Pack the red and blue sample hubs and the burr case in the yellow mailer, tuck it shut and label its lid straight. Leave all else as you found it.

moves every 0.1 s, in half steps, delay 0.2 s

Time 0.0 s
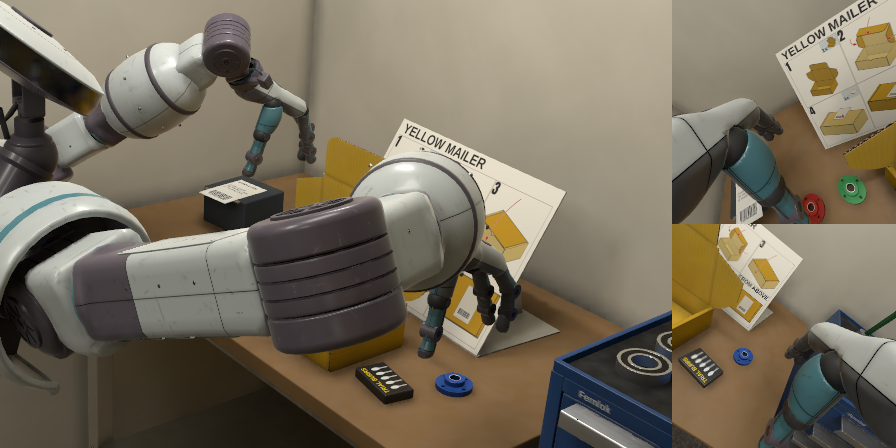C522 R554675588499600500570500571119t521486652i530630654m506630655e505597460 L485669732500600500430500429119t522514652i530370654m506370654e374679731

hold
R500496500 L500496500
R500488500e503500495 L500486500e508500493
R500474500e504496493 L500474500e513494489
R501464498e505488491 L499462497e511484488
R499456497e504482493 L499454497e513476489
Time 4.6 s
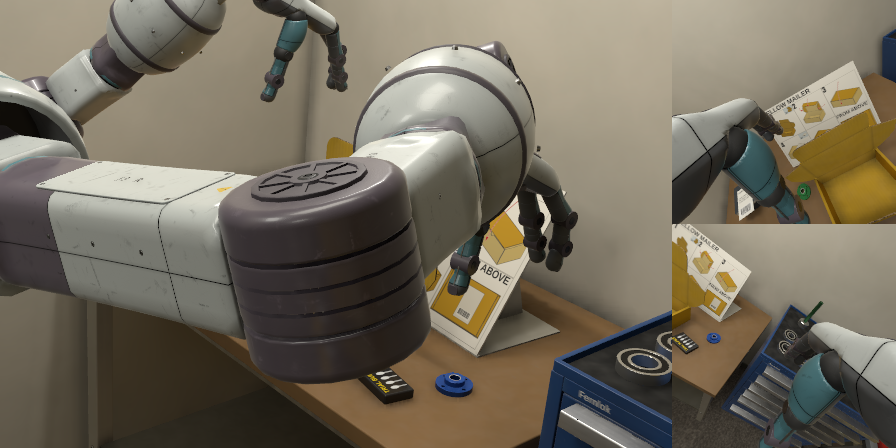C522 R554626533500600501575500567119t521486652i530630654m506630655e504571406 L496620681500600500425500434119t522514652i530370654m506370654e391641677

hold
hold
hold
hold
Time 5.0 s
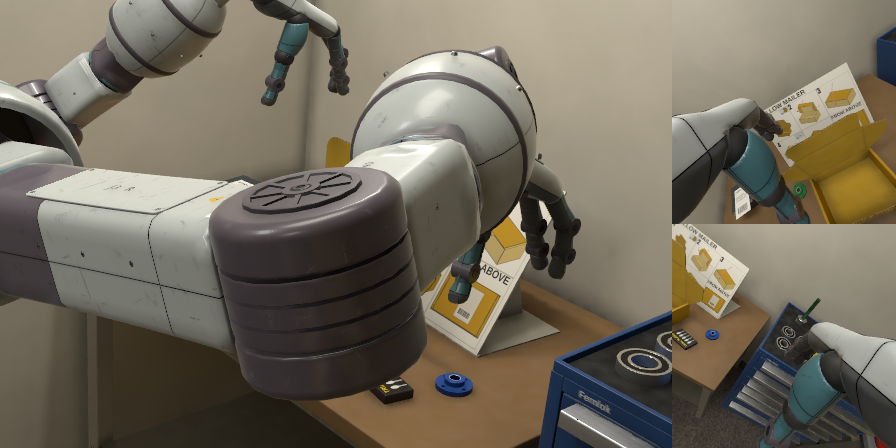C522 R554626531500600500575500566119t521486652i530630654m506630655e503571401 L496621679500600500425499434119t522514652i530370654m506370654e391641672

hold
hold
hold
hold
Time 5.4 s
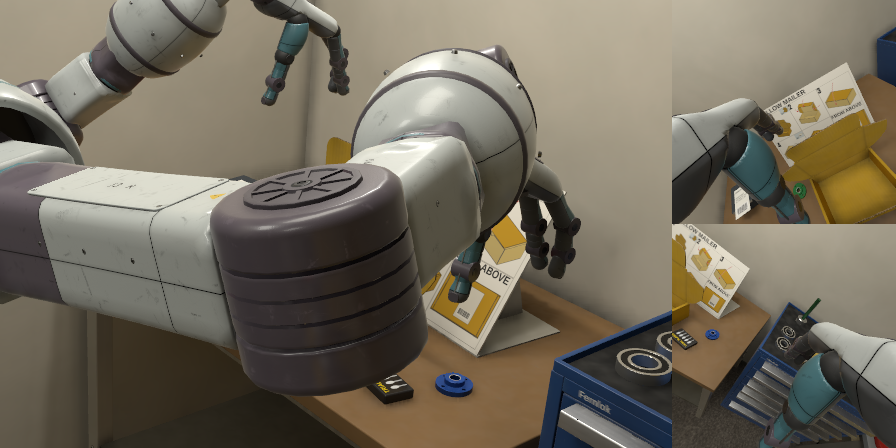C522 R554626530500600501575500566119t521486652i530630654m506630655e503570401 L496620678500600500425500434119t522514652i530370654m506370654e391641672

hold
hold
hold
R501500498
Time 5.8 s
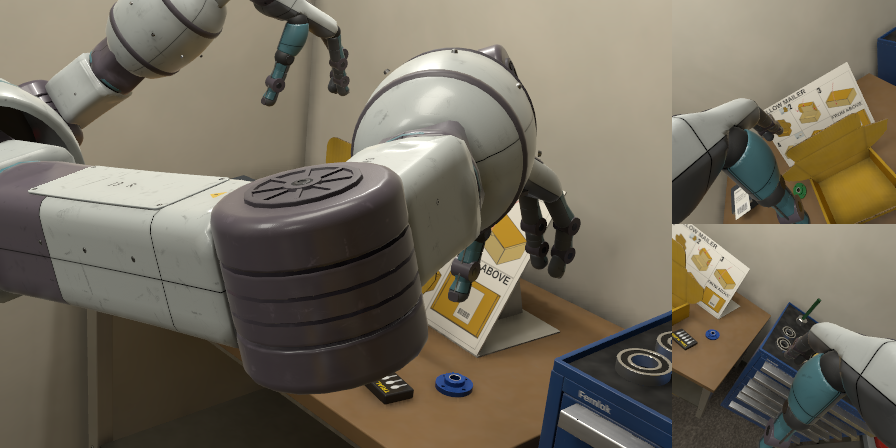C522 R554626531500600500575500566119t521486652i530630654m506630655e503571401 L496621679500600499425499434119t522514652i530370654m506370654e391641672

R503502499
R503504499502500501500e502522495
R503506499504500500500e501532492
R505508498e505540494
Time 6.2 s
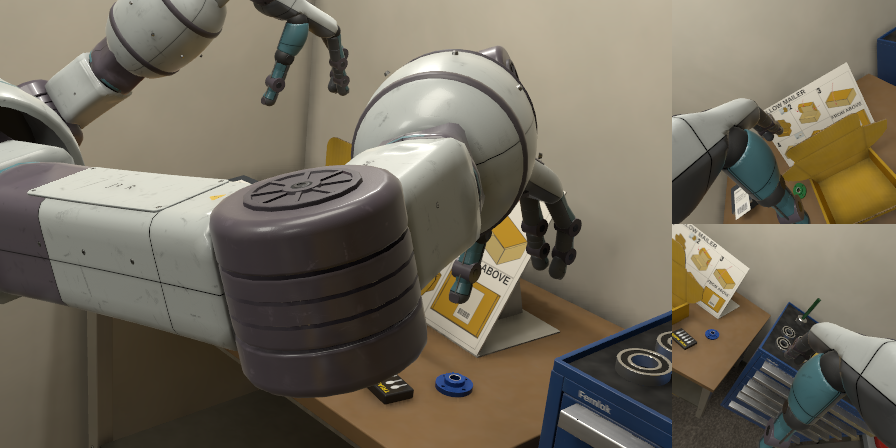C522 R555626530500600501575500566119t521486652i530630654m506630655e503571401 L496620678500600500425500434119t522514652i530370654m506370654e391641672

R505508498503500499500e507546494
R505510502504500500500e508548497
R504512506504498500500e510556498
R504514511504496502500e514564502
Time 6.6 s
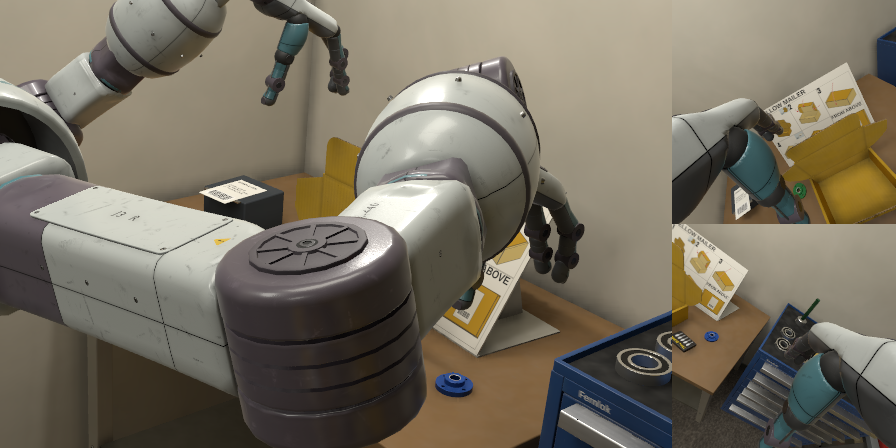C522 R556628530500600504575497566119t521486652i530630654m506630655e504581400 L496620678500600500425500434119t522514652i530370654m506370654e391641672

R503512517504496500500e516562507
R501516522506496501500e521566512
R498512530506494501500e522570519
R496508538505492498500e526570525
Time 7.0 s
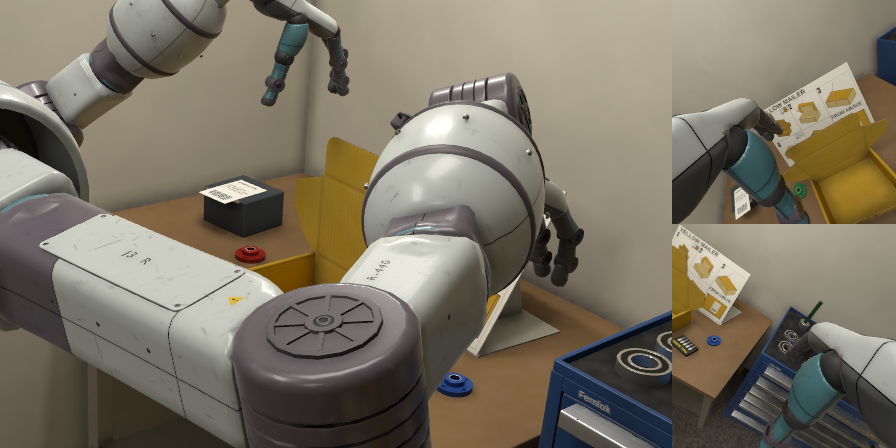C522 R556630533499600507573495568119t521486652i530630654m506630655e507591400 L496621678500600499425499434119t522514652i530370654m506370654e391641672

R493512545503492497500e531568534
R490508551503490497500e534564542
R490502557503490497500e535558544
R488500560503488497500e535552549
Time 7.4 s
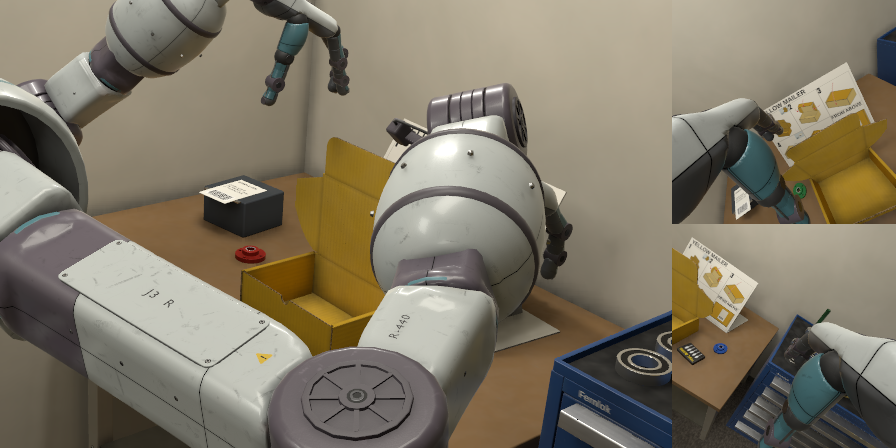C522 R555632541500599511569492572119t521486652i530630654m506630655e512605406 L496620678500600500425500434119t522514652i530370654m506370654e391641672

R486496561504488495500e535544555
R481494562502488495500e534540557
R480490563502488495500e534532561
R479488561501488494500e532524556
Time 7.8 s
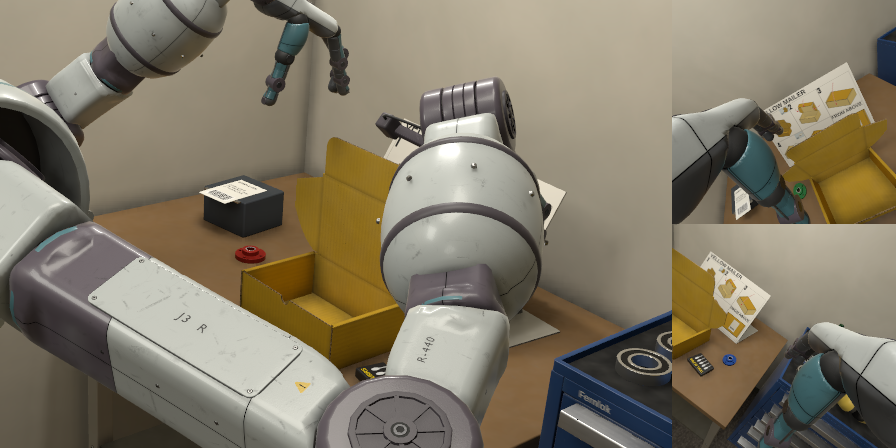C522 R552632554501599514562489577119t521486652i530630654m506630655e519617416 L496620678500600500425500434119t522514652i530370654m506370654e391641672

R478490558501488494500e530520555
R481486553501488494500e527514552
R481486546501490494500e523510547
R482486540501492494500e519506541
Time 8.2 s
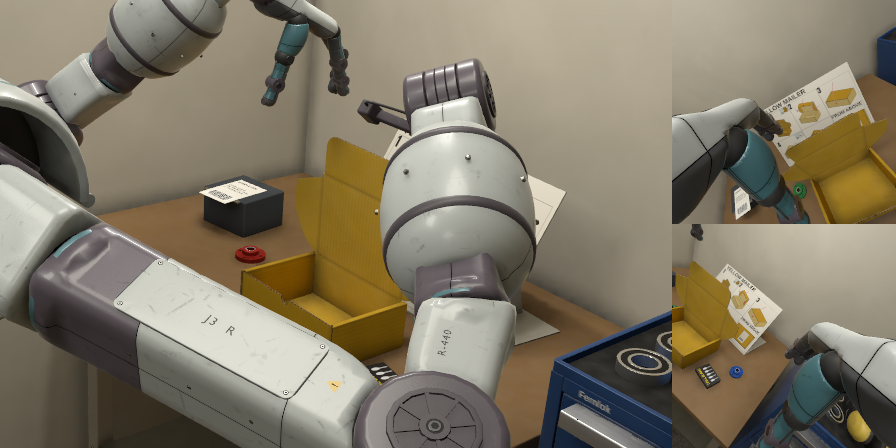C522 R547629568505599514554485583119t521486652i530630654m506630655e527623432 L496620678500600500425499434119t522514652i530370654m506370654e391641672

R483488534500492496500e516504533
R488490527502494496500e513502525
R494492519502496496500
R496496509
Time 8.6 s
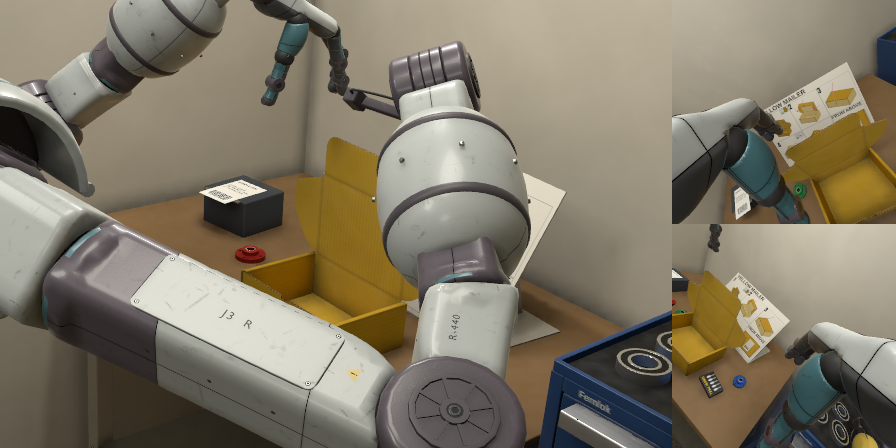C522 R544627575507599515549484586119t521486652i530630654m506630655e530624438 L496620678500600500425500434119t522514652i530370654m506370654e391641672

hold
hold
hold
R499500502
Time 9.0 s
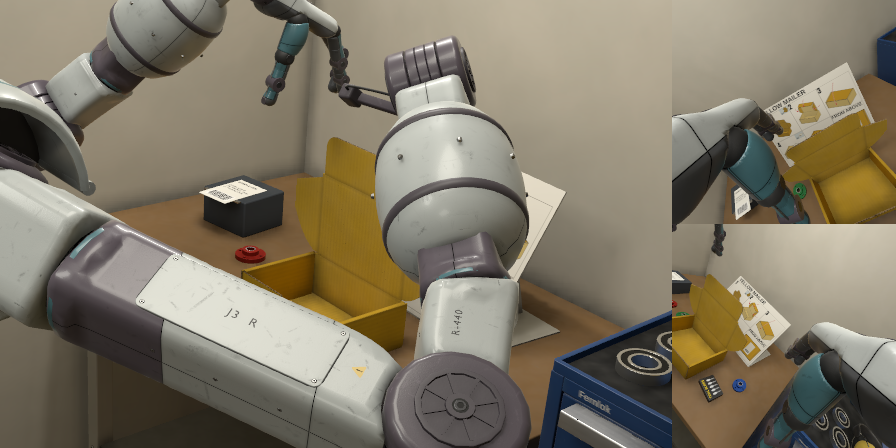C522 R544626576509598515548482586119t521486652i530630654m506630655e531624440 L496620678500600500425500434119t522514652i530370654m506370654e391641672

R499506506499502502500t500501501i500499501m500498500 L499506506503500499500t500499500i500501500m500502500
R496538524497508503500t500505501i500495501m500495500 L492528532513500495500t500495501i500505501m500505500
R491574544493516506500t500508501i500492501m500492500 L485552559524502491500t500492501i500508501m500508500
R487594558493520506500t500511501i500491500m500490500 L481564577527502488500t500490501i500510501m500510500
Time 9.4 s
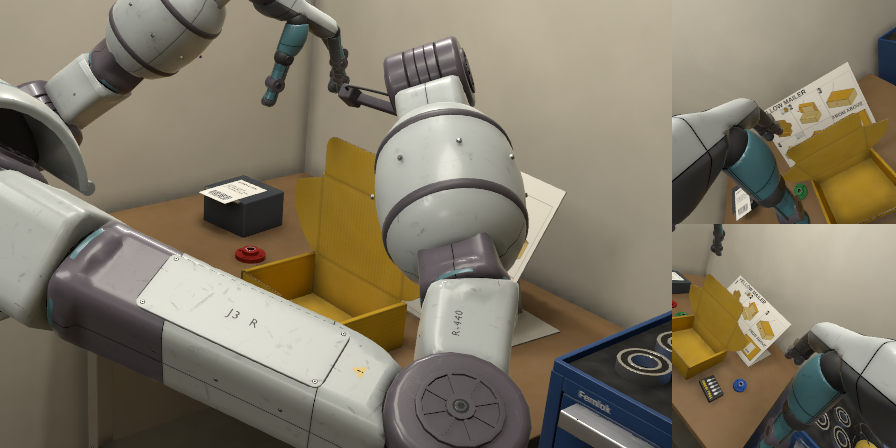C522 R543627577508599515549483586119t521487652i530629654m506629654e532625441 L496621679500600501425501434119t522513652i530372654m506371654e391641673

R486594561493520506500t500512501i500495499m500489500 L479562585525502487500t500490500i500510500m500511500
R485594559494520504500i500497498m500489500 L478560584523500488500t499489500i500510500m500511500
R484592556494522504500i500496499m500489500e502548569 L475558581519500491500t499489500i500510500m500511500
R484590556496522505500t500501498i500493499m500489500 L471560579517500492500t500489500i500510500m500511500
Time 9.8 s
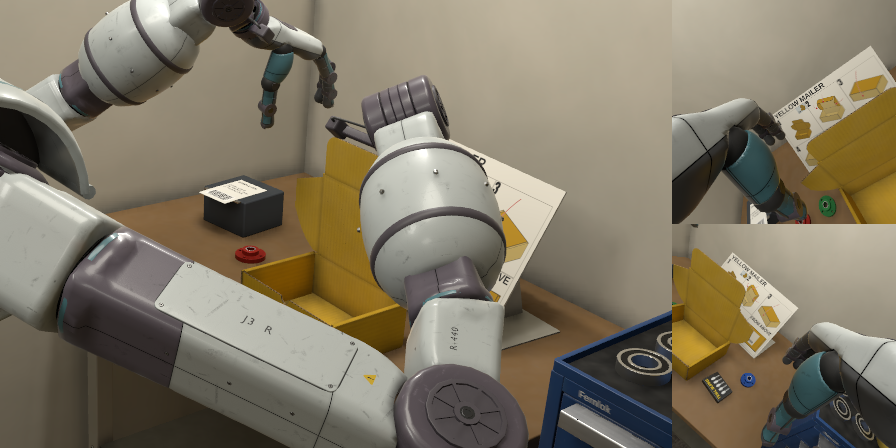C522 R541646589505599509561490579096t521501656i530616655m506617654e533634453 L492634696508598520425519437096t522501653i530384655m506383654e375648674

R480590559497520503500t500504499i500491500m500495500 L468562580511500494500t500489500i500511500m500511500e423518496
R477594560495518502500t500508500i500490500m500495500 L464570576507502494500t500489500i500511500m500511500e425516495
R480592559495518502500t500510500i500495500m500496500 L461570572t500490500i500511500m500511500
R482596555497520503500t500504500i500496500 L457578562501500498500t500491500i500511500m500511500
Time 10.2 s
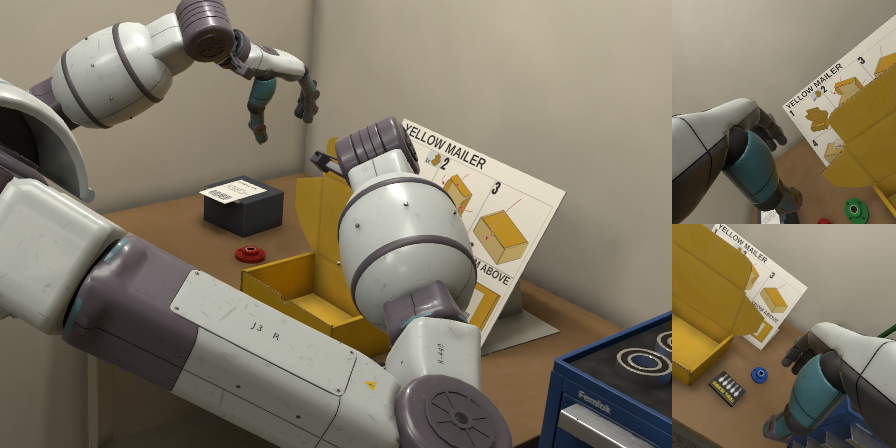C522 R537665600502600505572495569082t521505653i530608655m506606654e533645467 L486646713512595529426528439070t521487653i530397655m506397654e360654673

R483596554497520501500t500503500 L455578552497500501500t500492500i500505500m500505500
R486594551497518501500t500499500e477548560 L456584539495500502500t500498500i500504500m500504500
R489594548496518500500t500505500i500496500m500498500e476542557 L457590533489500504500t500498500
R492586542498516499500t500502500i500499500m499500500e476540548 L465598524484500506500t501500500i500503500m500501500
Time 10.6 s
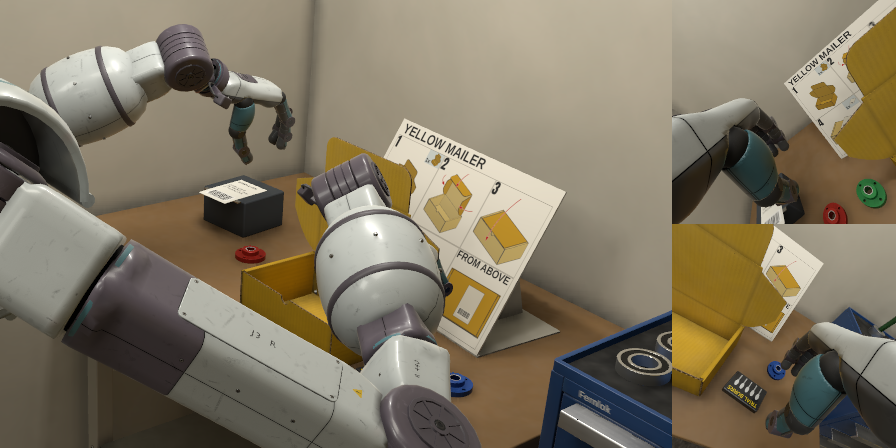C522 R533687613500600502582499557071t521511654i530603655m506602655e527659485 L475665726512595528425527439047t521476653i530408655m506408654e344658670

R495572535498514499500t500503500i500498500m500499500e478534539 L473598521481498507500t501494499i500505499m500502499
R498544519t500500499i500501500m500501500 L488602517479498508500t500498500i500500499m500501500
R501514507i500501500 L499598517476500509500i500498500
Rt500499500 L508586517476500509500
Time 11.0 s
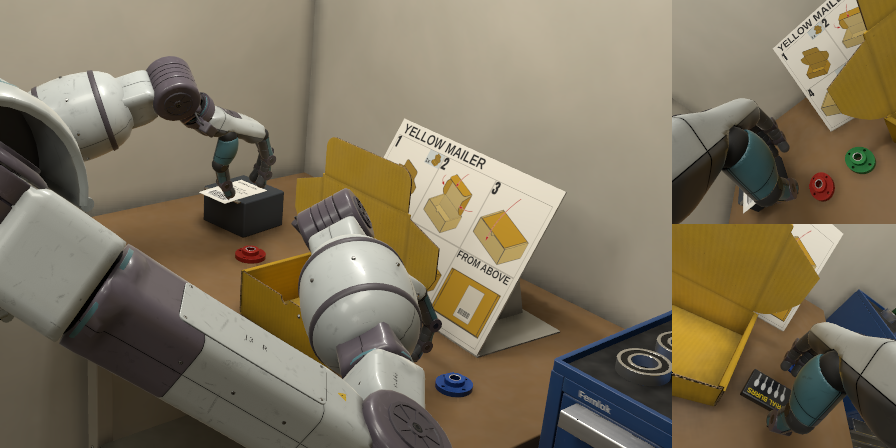C522 R532701620499600499587501549066t522514653i530601655m506602655e523665493 L469686730507599516425515436041t522473653i530413654m506410654e340661668

L512570516479498508500
L510540511487498505500
L505514504
hold
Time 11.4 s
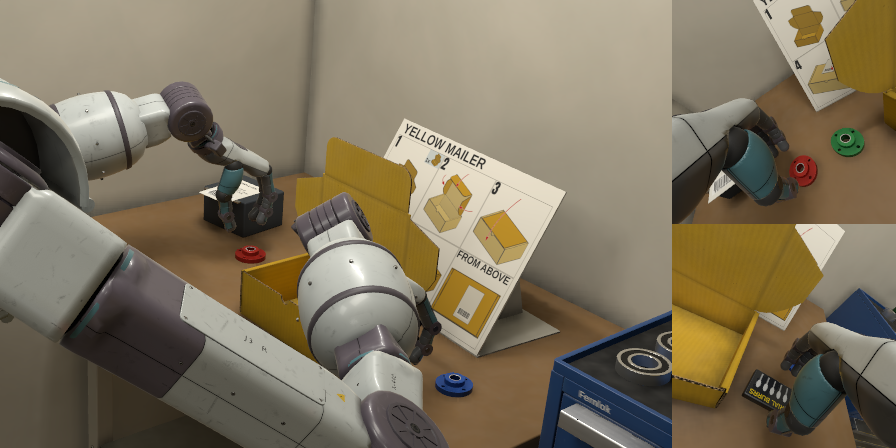C522 R532702620500600500587500549068t521513653i530602655m506602655e523666493 L471701733501600500425501434044t522474653i530409655m506410654e348663667

hold
hold
hold
R504520506
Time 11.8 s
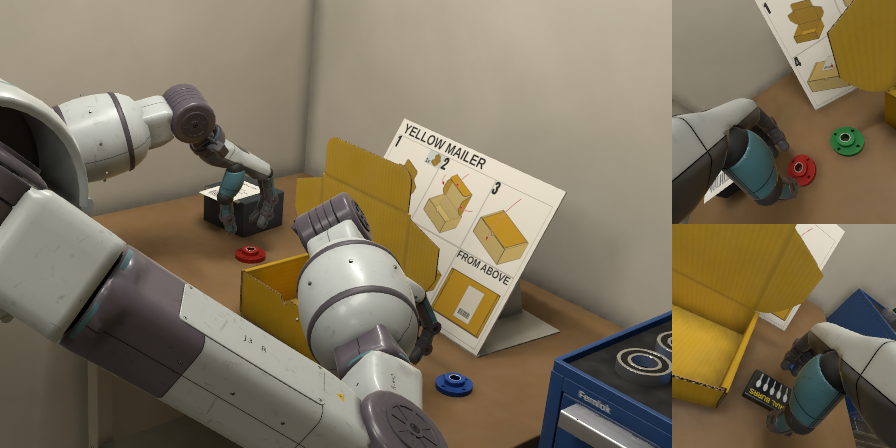C522 R532701620500600500587500549068t521513653i530602655m506602655e523665493 L471701733501600501425501434044t522474653i530409655m506410654e348663667

R508538512
R507544510
R505534504
R500530500
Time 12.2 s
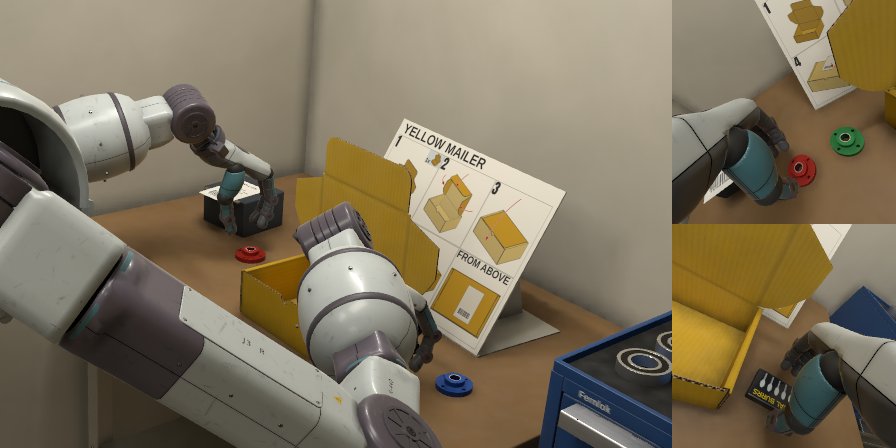C522 R533706622500600500587500549068t521513653i530602655m506602655e522667494 L471701733501600501425501434044t522474653i530409655m506410654e348663667

R500526500
R500516500
R500506500
hold
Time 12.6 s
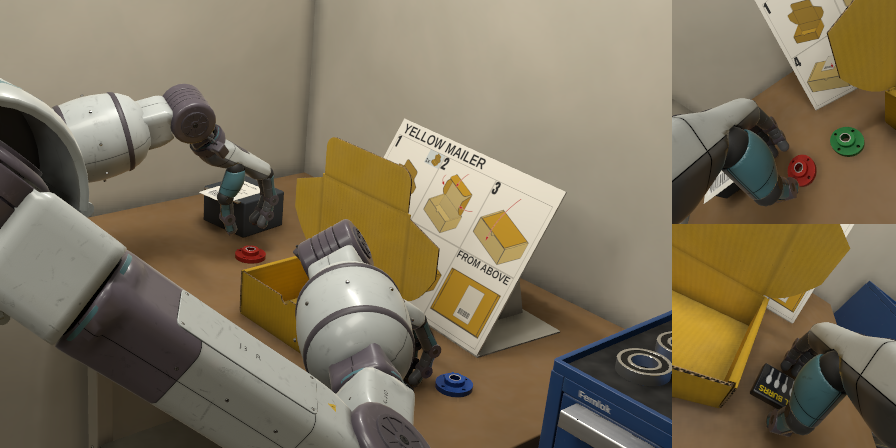C522 R533712622500600500587500549068t521513653i530602655m506602654e520669494 L471701733501600501425501434044t522474653i530409655m506410654e348663667

Rt500502500i500498500m500498500
Rt500505500i500495500m500495500
hold
Rt500505500i500495500m500495500
Rt500504500i500495500m500495500
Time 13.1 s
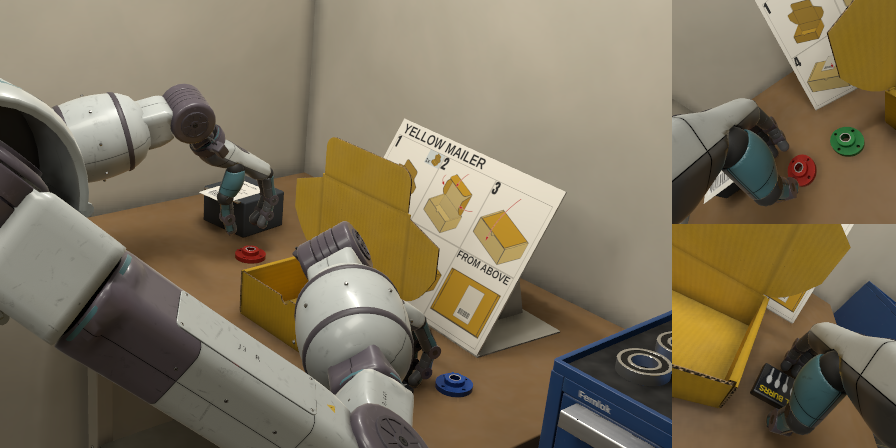C522 R533712622500600500587500549064t521515653i530599655m506599655e520670493 L471701733501600501425501434044t522474653i530409655m506410654e348663667

Rt500504500i500495500m500495500
Rt500504500i500495500m500495500 L500500500
Rt500504500i500495500m500495500
Rt500504500i500494500m500495500
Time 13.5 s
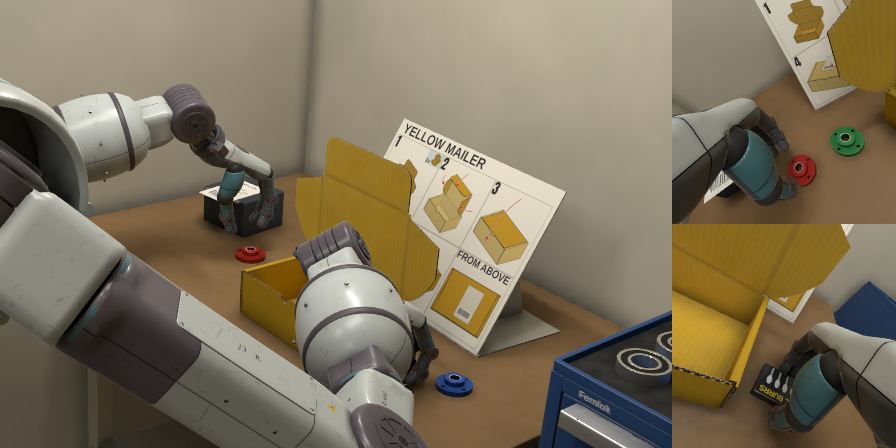C522 R533712622500600500587500549055t522519653i529595655m506594655e520670493 L471701733501600501425501434044t522474653i530409655m506410654e348663667

Rt500500499i500494500m500500499
Ri500494500m500501500
Rt500505499i500497499m500498499
Rt500513499i500494498m500495499
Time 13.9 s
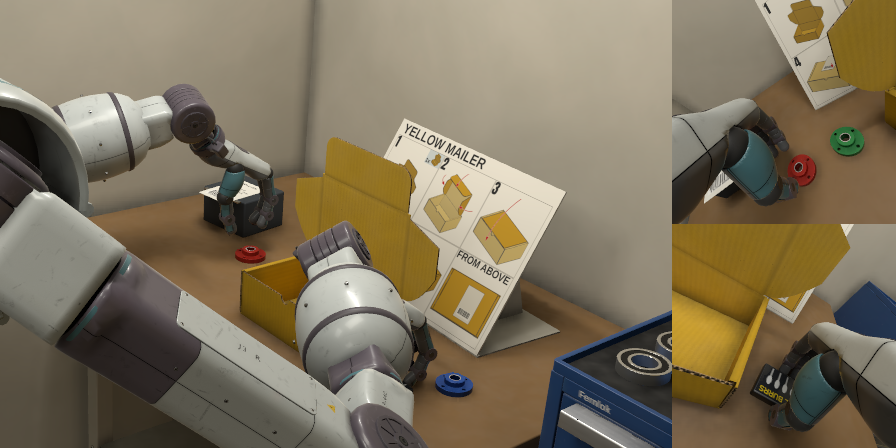C522 R533712622500600500587500549050t522520653i529590655m506591654e520670493 L471701733501600501425501434044t522474653i530409655m506410654e348663667

Rt501519498i500490498m500493499
Rt501519498i500489498m500493499
Rt501518497i500488498
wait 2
R500488500
R500474500500498500500e511486500
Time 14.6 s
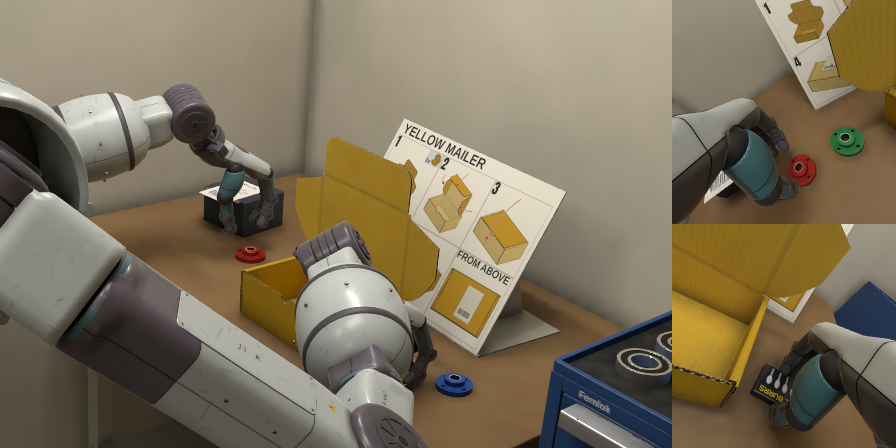C522 R533712622500600500587500549047t521523653i530589655m505590655e520670493 L471701733501600501425501434044t522474653i530409655m506410654e348663667

R499460502502492501500e517478497
R499454502502484501500e517474490
R498454504503474499500
R498456505503468499500
